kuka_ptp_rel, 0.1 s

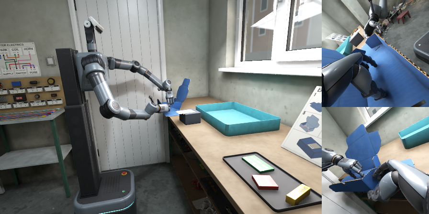R joints 13 31 -53 89 -27 -2 133, 524 54 842, 5 92 -38, 100 -5 1, 41, tips 17 18 123, 26 74 125, 6 76 125, -13 40 67. L joints 75 47 -124 50 -1 56 58, 620 219 819, 6 -2 -100, 5 100 -2, 49, tips 17 -2 123, 28 -91 126, 6 -44 75, -13 -40 67. Torso joints 677. Base. Camera 274 -1329 1192, 16 96 -23, 98 -18 -6

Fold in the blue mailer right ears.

R: PTP_REL {A1 0.64, A2 -1.87, A3 -0.49, A4 -0.99, A5 -0.01, A6 -0.99, A7 -0.53}
R: GRIP(38.6)
R: SET_thumb({thumb_x -0.2, thumb_y 1.2, thumb_z -0.6})
R: SET_index({index_x -0.2, index_y -4.3, index_z 0.6})
R: SET_middle({middle_x 0.0, middle_y -3.2, middle_z 0.0})
L: GRIP(34.3)
